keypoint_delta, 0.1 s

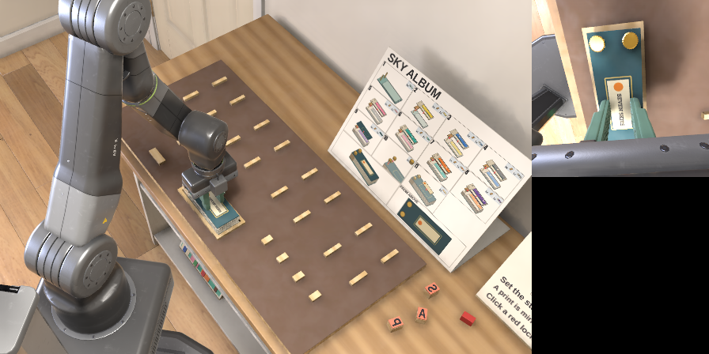R -119 1148 797, 0 100 0, 82 0 58, 25. Base. Camera 1208, 0 80 60, 100 0 0

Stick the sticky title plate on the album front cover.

R500500500493501495509501507 B500500500
